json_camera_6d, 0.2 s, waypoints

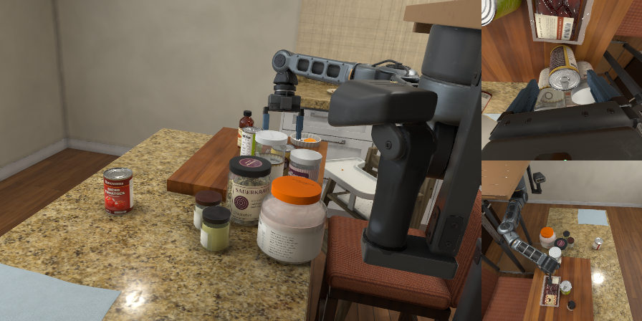R 129 -80 1238, -5 100 5, 100 5 8, 94. Camera 548, 8 -93 -37
{"arm": {"position": [0.129, -0.080, 1.238], "rotation": [-0.075, -0.059, 0.995, 0.996, 0.051, 0.078], "gripper": 0.094}}

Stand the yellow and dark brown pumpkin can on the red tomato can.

{"arm": {"position": [0.130, -0.074, 1.238], "rotation": [-0.065, -0.065, 0.996, 0.996, 0.053, 0.069], "gripper": 0.094}}
